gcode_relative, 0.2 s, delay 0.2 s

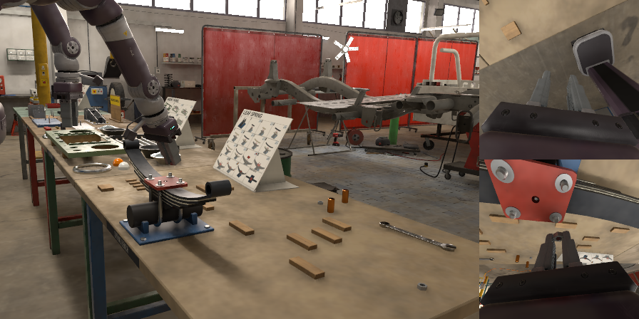R 558 16 184, 40 17 -90, -38 93 0, 16. L 338 296 264, -1 0 -100, -55 -84 0, 32. Base. Camera 120 -1068 425, 51 84 -20, 86 -52 2

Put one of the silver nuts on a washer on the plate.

T1 G91 G1 X-1.6 Y-0.7 Z-2.3 A0.0 B0.0 C0.0 S0.0
